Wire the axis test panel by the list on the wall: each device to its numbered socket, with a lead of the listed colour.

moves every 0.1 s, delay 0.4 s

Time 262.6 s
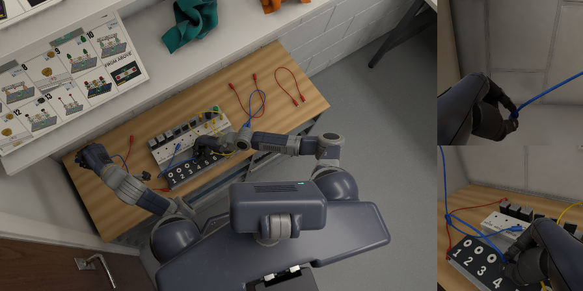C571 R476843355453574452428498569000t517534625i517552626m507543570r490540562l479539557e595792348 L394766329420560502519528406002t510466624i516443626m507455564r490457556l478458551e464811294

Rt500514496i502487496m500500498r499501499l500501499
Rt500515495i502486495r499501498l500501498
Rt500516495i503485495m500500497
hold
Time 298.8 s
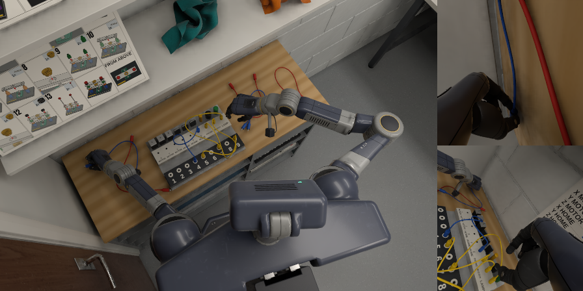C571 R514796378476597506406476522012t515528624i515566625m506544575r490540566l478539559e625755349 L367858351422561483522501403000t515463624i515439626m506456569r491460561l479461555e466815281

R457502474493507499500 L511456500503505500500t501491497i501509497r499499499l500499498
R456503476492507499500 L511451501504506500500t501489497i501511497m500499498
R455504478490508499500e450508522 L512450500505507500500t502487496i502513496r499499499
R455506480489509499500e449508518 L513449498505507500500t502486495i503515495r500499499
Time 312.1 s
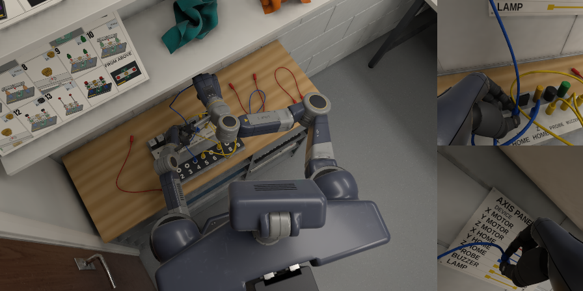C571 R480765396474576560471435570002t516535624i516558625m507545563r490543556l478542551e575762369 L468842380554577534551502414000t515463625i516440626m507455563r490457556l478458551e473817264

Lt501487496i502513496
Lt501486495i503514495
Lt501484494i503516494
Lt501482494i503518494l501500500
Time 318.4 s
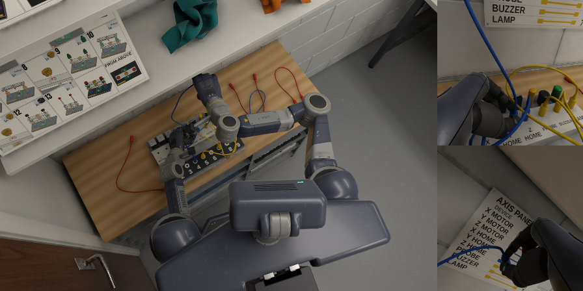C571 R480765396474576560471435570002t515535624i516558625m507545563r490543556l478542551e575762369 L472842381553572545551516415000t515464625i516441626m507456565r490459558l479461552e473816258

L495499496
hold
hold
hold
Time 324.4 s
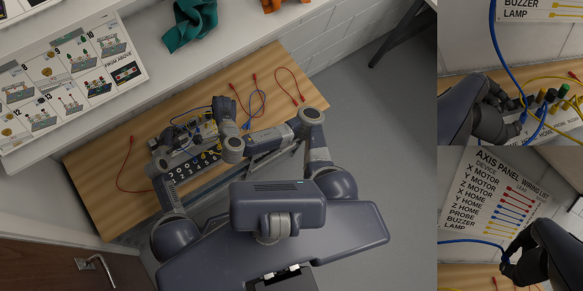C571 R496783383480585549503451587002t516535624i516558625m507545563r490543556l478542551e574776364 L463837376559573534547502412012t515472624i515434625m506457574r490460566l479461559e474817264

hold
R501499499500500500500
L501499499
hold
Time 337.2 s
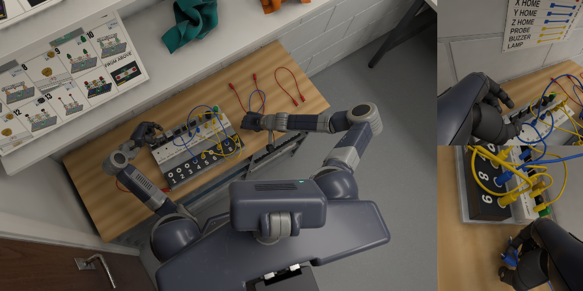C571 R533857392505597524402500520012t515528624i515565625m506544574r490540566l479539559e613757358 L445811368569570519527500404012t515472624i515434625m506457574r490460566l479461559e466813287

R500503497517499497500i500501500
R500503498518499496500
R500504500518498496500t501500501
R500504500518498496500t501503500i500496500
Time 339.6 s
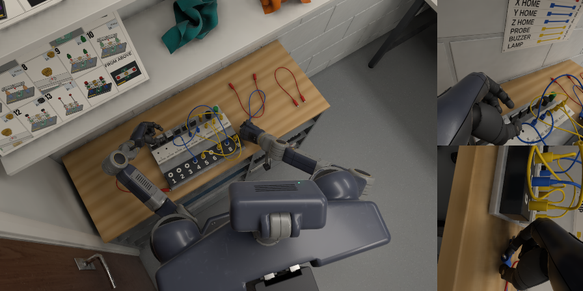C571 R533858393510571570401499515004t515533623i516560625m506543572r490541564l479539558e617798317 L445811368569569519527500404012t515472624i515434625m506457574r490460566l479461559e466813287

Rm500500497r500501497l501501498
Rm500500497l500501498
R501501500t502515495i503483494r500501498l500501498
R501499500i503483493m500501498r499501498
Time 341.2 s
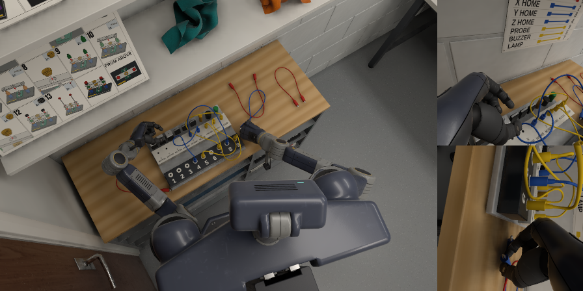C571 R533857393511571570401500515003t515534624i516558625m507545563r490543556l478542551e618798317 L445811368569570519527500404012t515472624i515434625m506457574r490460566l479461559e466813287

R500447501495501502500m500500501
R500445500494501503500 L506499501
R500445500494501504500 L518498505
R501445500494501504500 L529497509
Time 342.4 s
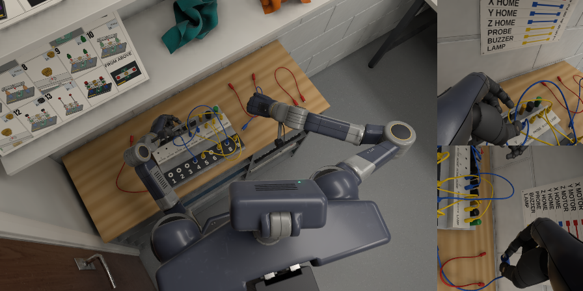C571 R535800393504584554402492519003t515534624i516559625m507545563r490543556l478542551e633750340 L465810376568571520528500404012t515472624i515434625m506457574r490460566l479461559e470815283

R516449504492501506500t501514495i502486495r500501500 L537498513499498502500
R511447502492501506500i502485494e501492496 L537498513499498502500
R507446501492501505500t502515495e497485501 L537499513500498501500
R503446500493501505500e494490508 L537500513500498501500
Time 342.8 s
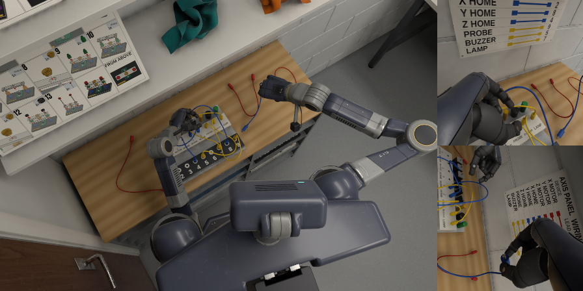C571 R543778395499589545403488522002t515534624i516558625m507545563r490543556l478542551e638731332 L481809382566572521531500405012t515472624i515434625m506457574r490460566l479461559e473815282

R500446499493501505500e491500517 L537500513500498502500
R500455499493501505500e490506520 L537501512500498502500
R501475500493501505500e493506514 L537502513500498502500
R501501500493501505500t502513496i502487496 L537505513500498501500
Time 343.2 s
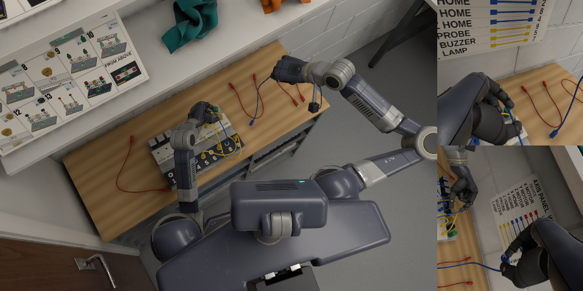C571 R549755397491594534405482525002t515535624i516558625m507545562r490543556l478542551e639728329 L498808388563574522534500406012t515472624i515434625m506457574r490460566l479461559e475814286

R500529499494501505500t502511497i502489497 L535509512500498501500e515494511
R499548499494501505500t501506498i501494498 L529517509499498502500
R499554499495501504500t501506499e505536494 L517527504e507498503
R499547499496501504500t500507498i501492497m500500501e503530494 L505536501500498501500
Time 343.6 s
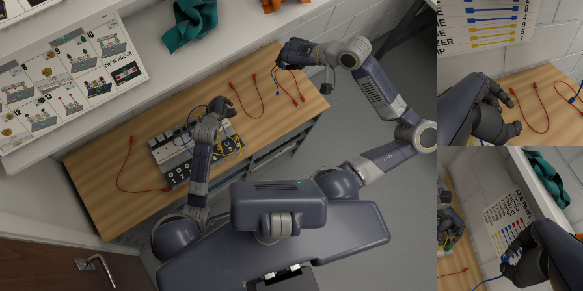C571 R549737397484596525407477528002t515535624i516558625m507545562r490543556l478542551e635729336 L514809394561576524536500407012t515472624i515434625m506457574r490460566l479461559e479812291

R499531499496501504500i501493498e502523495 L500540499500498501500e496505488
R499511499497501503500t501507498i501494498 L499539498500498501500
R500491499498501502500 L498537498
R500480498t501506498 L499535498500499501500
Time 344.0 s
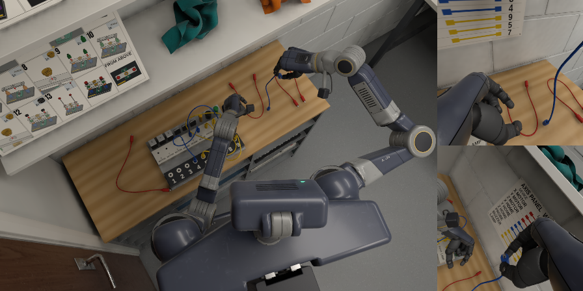C571 R549755397477596516409473532003t515534624i516558625m507545562r490543556l478542551e637742334 L527817399558578524538500408012t515472624i515434625m506457574r490460566l479461559e484810294

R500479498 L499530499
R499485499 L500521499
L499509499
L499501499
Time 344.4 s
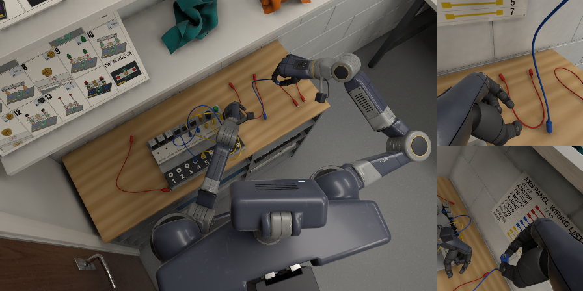C571 R549762397473596511411471535003t515534624i516558625m507545563r490543556l478542551e638747333 L527834399557579525541500409012t515472624i515434625m506457574r490460566l479461559e482812289

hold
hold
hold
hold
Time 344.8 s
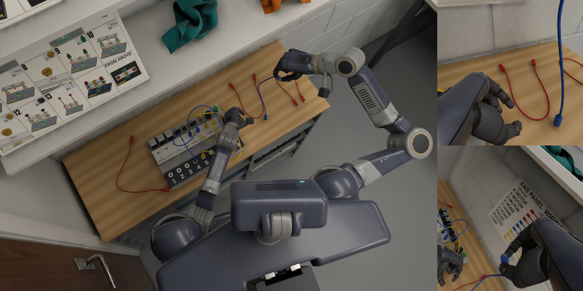C571 R549755397473596511411470535003t515534624i516558625m507545563r490543556l478542551e637744334 L527844399556579525541500409012t515472624i515434625m506457574r490460566l479461559e482813288

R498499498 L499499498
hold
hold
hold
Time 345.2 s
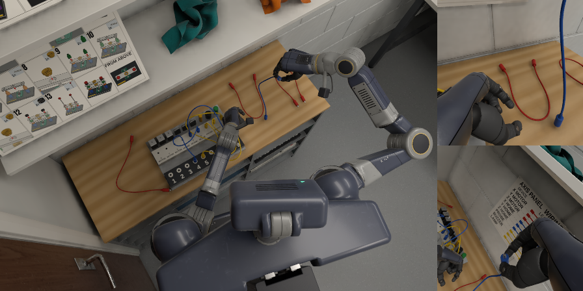C571 R549756397473596511411470535003t515534624i516558625m507545563r490543556l478542551e637744334 L527844399556579525541500409012t515472624i515434625m506457574r490460566l479461559e482813288

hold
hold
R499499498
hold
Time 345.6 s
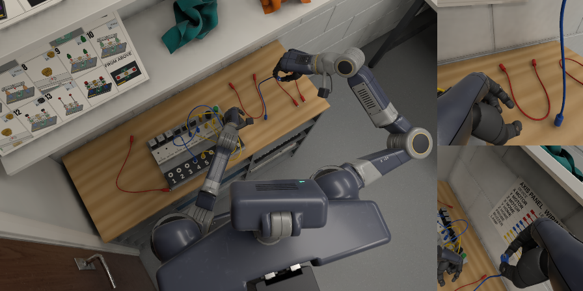C571 R549755397473596511411470535003t515534624i516558625m507545563r490543556l478542551e637744335 L527844399556579525541500409012t515472624i515434625m506457574r490460566l479461559e481813287

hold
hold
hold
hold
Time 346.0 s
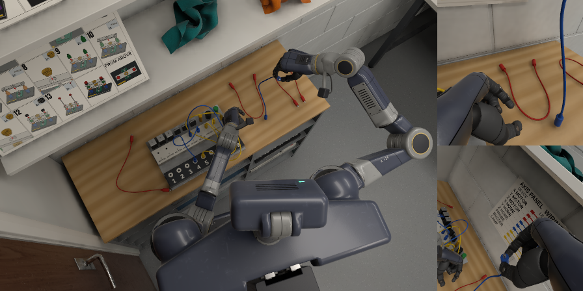C571 R549755397473596511411470535003t515534624i516558625m507545563r490543556l478542551e637744335 L527844399556579525541500409012t515472624i515434625m506457574r490460566l479461559e481813287

hold
hold
hold
hold
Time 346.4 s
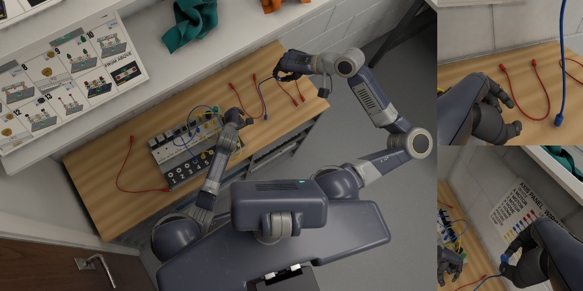C571 R549755397473596511411470535003t515534624i516558625m507545563r490543556l478542551e637744334 L527844399556579525541500409012t515472624i515434625m506457574r490460566l479461559e481813287

hold
hold
hold
hold
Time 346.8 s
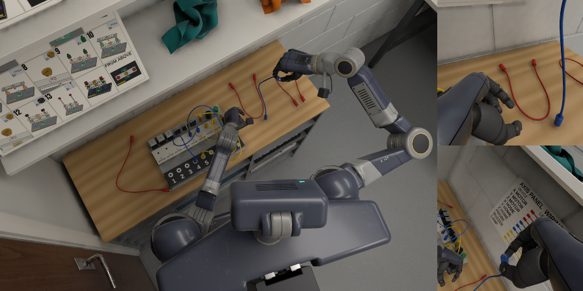C571 R549755397473596511411470535003t515534624i516558625m507545563r490543556l478542551e637744334 L527844399556579525541500409012t515472624i515434625m506457574r490460566l479461559e481813287

hold
hold
hold
hold
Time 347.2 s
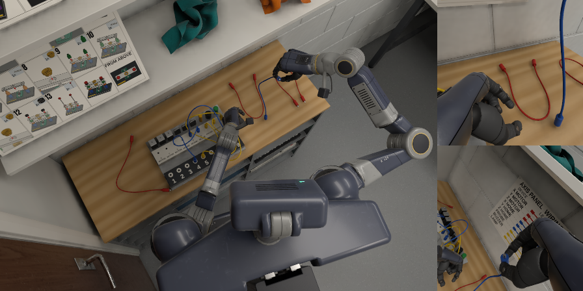C571 R549755397473596511411470535003t515534624i516558625m507545563r490543556l478542551e637744334 L527844399556579525541500409012t515472624i515434625m506457574r490460566l479461559e481813287

hold
hold
hold
hold
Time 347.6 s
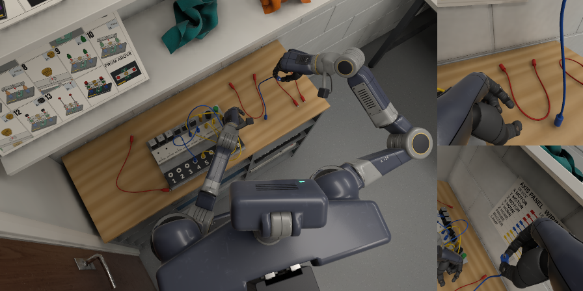C571 R549755397473596511411470535003t515534624i516558625m507545563r490543556l478542551e637744334 L527844399556579525541500409012t515472624i515434625m506457574r490460566l479461559e481813287

hold
hold
hold
hold
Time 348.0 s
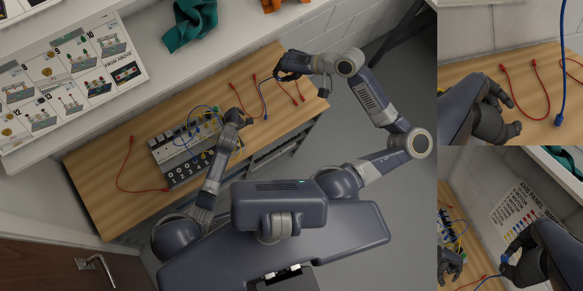C571 R549755397473596511411470535003t515534624i516558625m507545563r490543556l478542551e637744334 L527844399556579525541500409012t515472624i515434625m506457574r490460566l479461559e481813287

hold
hold
hold
hold
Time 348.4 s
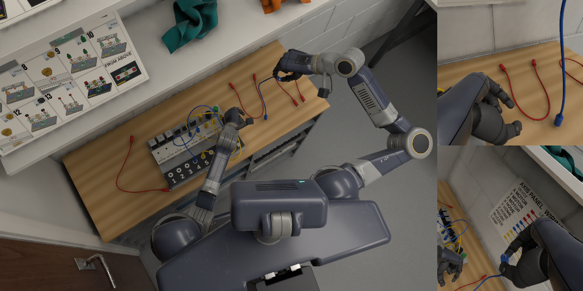C571 R549755397473596511411470535003t515534624i516558625m507545563r490543556l478542551e637744334 L527844399556579525541500409012t515472624i515434625m506457574r490460566l479461559e481813287

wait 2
L515507501498500496500
L531514504496499492500
L537515506495499490500
R500499499 L533513507495499491500
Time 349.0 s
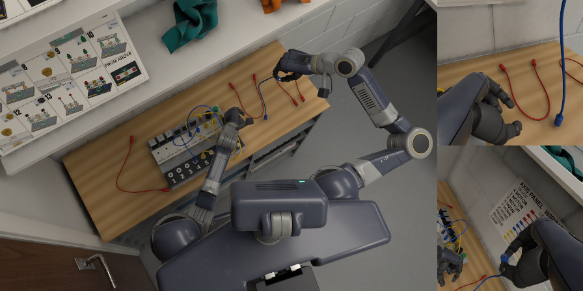C571 R549755397473596511411470535003t515534624i516558625m507545563r490543556l478542551e637744334 L527844399556579525541500409012t515472624i515434625m506457574r490460566l479461559e481813287

L527510507497500494500
L520506506499500496500
L515503505
L511502504
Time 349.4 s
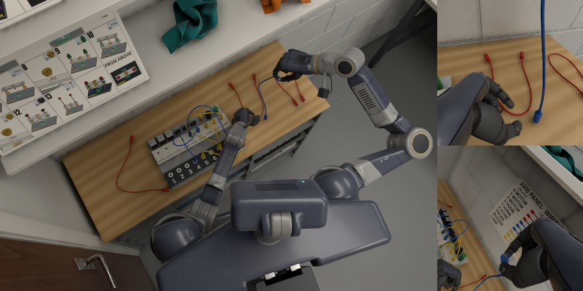C571 R549755397473596511411470535003t515534624i516558625m507545563r490543556l478542551e637744334 L540849401564574521541490409012t515472624i515434625m506457574r490460566l479461559e485811292

L506501501
hold
Rt499506498i501493498r500499500l500499501
hold
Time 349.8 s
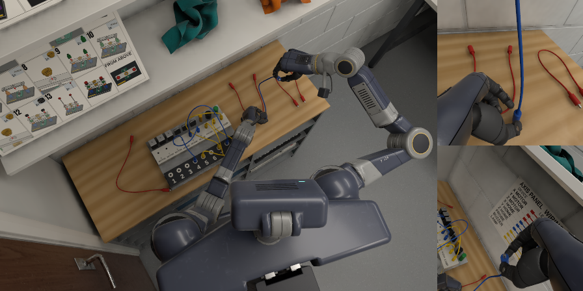C571 R549755397473596511411470535003t515534624i516558625m507545563r490543556l478542551e637744335 L548852404568571520541486410012t515472624i515434625m506457574r490460566l479461559e490807298

hold
hold
hold
hold
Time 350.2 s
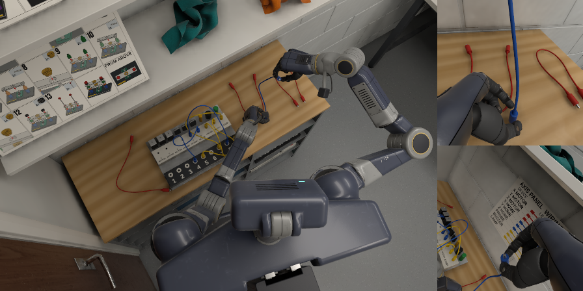C571 R549755397473596511411470535003t515534624i516558625m507545563r490543556l478542551e637744335 L550852404568571520541486410012t515472624i515434625m506457574r490460566l479461559e491806299

hold
Rt502506499 Lt500497500i500504500
Lt500496500i500505500
Lt500496500i500505500
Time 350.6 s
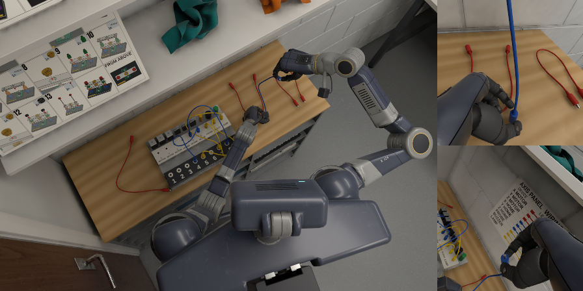C571 R549755397473596511411470535003t514534624i516558625m507545563r490542556l478541552e637744335 L549852404568571520541486410012t515472624i515434625m506457574r490460566l479461559e491806299

Lt501496500i501506500
Lt500496500i500505500
Lt500496500i501506500
Lt500497499i500504498
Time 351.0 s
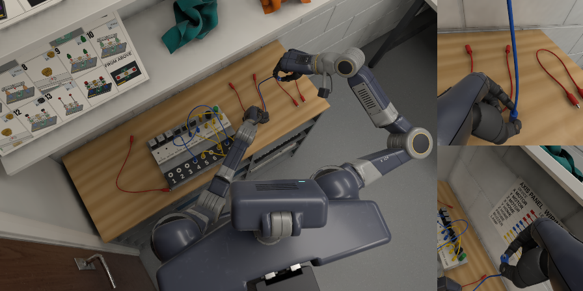C571 R549755397473596511411470535003t515534624i516558625m507545563r490542556l478541552e637744335 L549852404568571520541486410007t515469624i515438626m506457574r490460566l479461559e491806299

Lt501491497i502510496m500500498r500500498l500500498
Lt502484494i503516493m500500497r500500497
Lt502483494l501500497
Lt502483494i503516494m500500497r500500497
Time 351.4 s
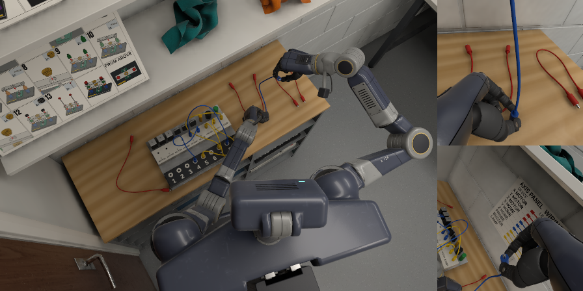C571 R549755397473596511411470535003t515534624i516558625m507545563r490542556l478541552e637744335 L549852404568571520541486410003t515467625i516441626m506457574r490460566l479461559e491806299

Lm500500497r500500497l501499498
Lm500500497l500500498
Lm500500497r500500497l500500498
hold
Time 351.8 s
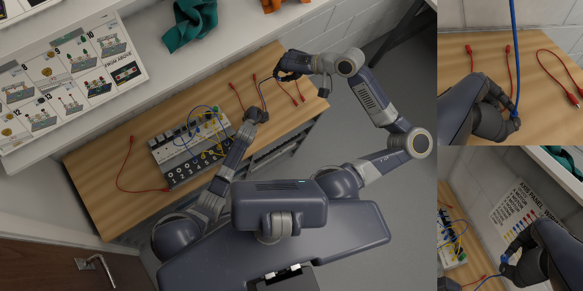C571 R549755397473596511411470535003t515534624i516558625m507545563r490542556l478541552e637744335 L549853404568571520541486410001t515466624i516443625m506457571r490460563l479461557e491806299

Lt502485495i501517493m500500497r500499497l500499498
hold
Lt503485495m500500497l500499498
Lm500499498r499499498
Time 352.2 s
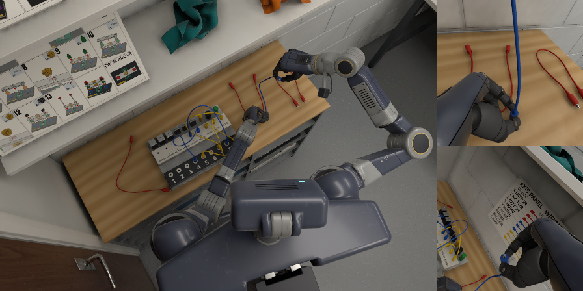C571 R549755397473596511411470535003t515534624i516558625m507545563r490542556l478541552e637744335 L549852404568571520541486410001t515465624i518442626m506456567r490460560l479460554e491806299

hold
hold
Lm500499499r500498499l500499499
hold
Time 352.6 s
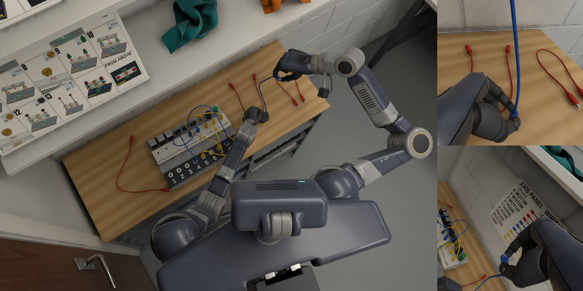C571 R549755397473596511411470535003t515534624i516558625m507545563r490542556l478541552e637744335 L549852404568571520541486410001t515466624i516442625m506456564r490459557l479459552e491806299

hold
L499487499500500501500
L498475498499501502500
L491466494499503505500
L481463488499505509500
L471464481498506512500
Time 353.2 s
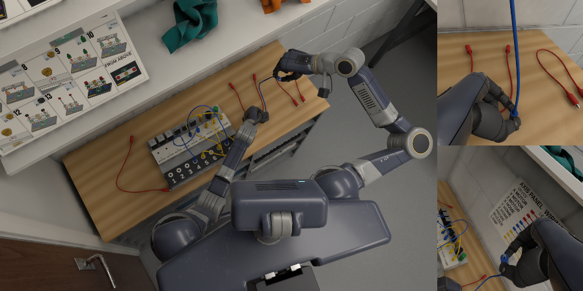C571 R549755397473596511411470535003t515534624i516558625m507545563r490542556l478541552e637744335 L549852404568571520541486410002t515466624i516442625m506454563r490457556l478458551e491806299

L464467477498507513500
L461469475499508514500
L460471475499509515500
L460472475499509517500
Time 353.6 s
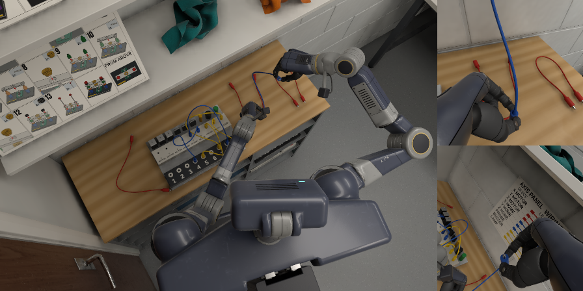C571 R549755397473596511411470535003t515534624i516558625m507545563r490542556l478541552e637744335 L544838401561578516538489408002t515466624i516442625m506454563r490457556l478458551e489808298

L461473475499509517500
L461474475500509517500
R497501497 L461475476501509518500
R483508491501498499500e498500504 L460477477501509518500
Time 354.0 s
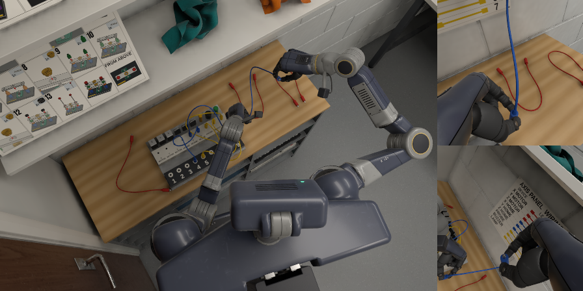C571 R549755397473596511411470535003t515534624i516558625m507545563r490542556l478541552e637744335 L526825390544589508529495404002t516466624i516442625m506454563r490457556l478458551e484810294

R467517484502496498500e495499509 L460479478502509517500
R458522479503494497500e490498515 L460481480503509517500
R455524477504492497500t500508498e487501519 L459482481503509517500
R454525477505490497500t500510497i501491497e483502523 L459483481504509517500
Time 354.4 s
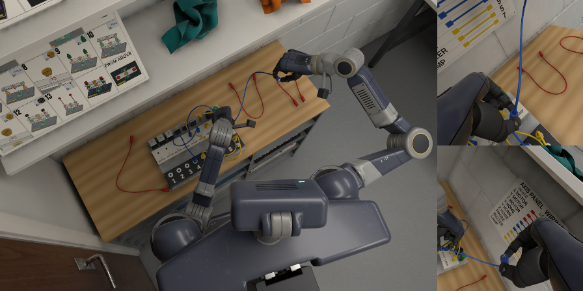C571 R548756396473595511411470534003t515534624i516558625m507545563r490542556l478541552e637744335 L509814380521598505517502401002t516466624i516442625m506454563r490457556l478458551e480811292

R454525477506490496500t501511496i502490496r499501500l501501499e479500526 L459484481505509517500
R455524477506489496500t501512496i502488496e476497527 L459484482505509517500
R455525477507488497500t501514495i502486495r500501499 L457485482506508516500
R455525477508488497500t502515495i503485494m500500499 L456486482507508516500
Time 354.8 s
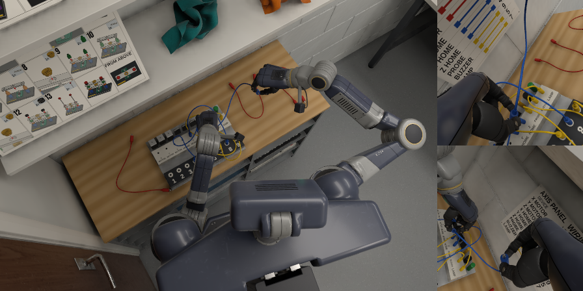C571 R530766388476596513407473524003t515534624i516558625m507545563r490542556l478541552e634744340 L491807372497600509502509400002t516466624i516442625m506454563r490457556l478458551e476813290

R455525477508487497500i503485494e466499527 L456487482507509516500
R455525477508487498500t502516495i503484494 L454487482507509515500
R455526477508487498500 L452487482508508515500
R456526477509486498500e455506522 L451488483509508514500
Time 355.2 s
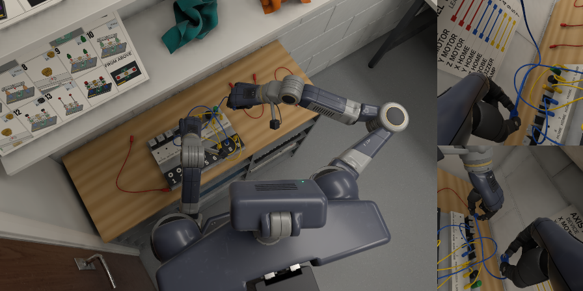C571 R510778379478596518403477505002t515535624i516558625m507545563r490543556l478542551e623743352 L472800365475595520486517402002t516466624i516442625m506454563r490457556l478458551e473815284

R456526477509486499500e455507518 L450488483509508514500e504500481
R457525478509486500500e454510514 L449488483509508513500
R457526477509486500500e453514510 L449489484509508512500t501484495
R458528477509486501500e453516507 L449491484508507511500e497500508
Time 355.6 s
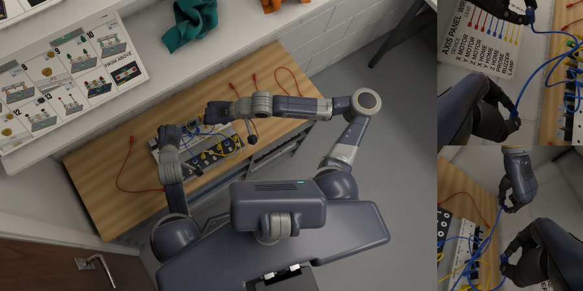C571 R490789369478594525403482482001t515535624i517558625m507545562r490543556l478542551e606744364 L451794358458584535469523408002t516466624i516442625m506454563r490457556l478458551e471817274

R457527478509486501500e455514504 L449489485508506510500
R458527479509486502500e454513500 L452490487506505508500
R458527479509486502500 L459491489505504505500
R459528479509486503500 L476494493
